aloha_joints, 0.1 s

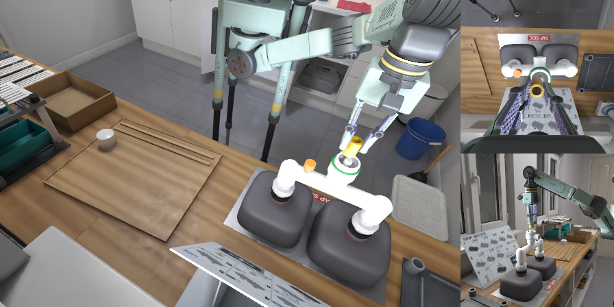R joints -73 118 74 64 69 116 11, 669 321 347, 0 -1 -100, 19 98 -1, 23. Torso joints 610. Base. Camera 1087 167 659, -68 -15 -72, -29 95 7
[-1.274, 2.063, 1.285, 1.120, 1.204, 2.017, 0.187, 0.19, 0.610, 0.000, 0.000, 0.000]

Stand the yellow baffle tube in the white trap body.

[-1.271, 2.064, 1.297, 1.107, 1.212, 2.010, 0.204, 0.16, 0.610, 0.000, 0.000, 0.000]
